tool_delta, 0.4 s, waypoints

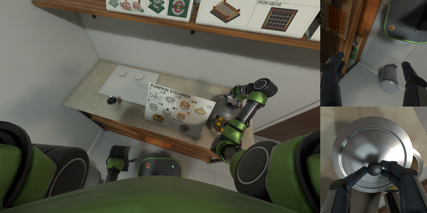R 465 659 396, 3 100 -4, 58 -5 -82, 26, tips 0 -21 144, 12 23 146, -12 22 146. L -228 868 80, -8 96 28, 4 28 -96, 126, tips 0 75 145, 12 -74 147, -12 -74 147. Base. Camera 1645, 0 87 50, 100 0 0

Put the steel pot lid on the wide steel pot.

R442578496499498530485t500529485i500475490m500474489 L500500500i500500500m500500500
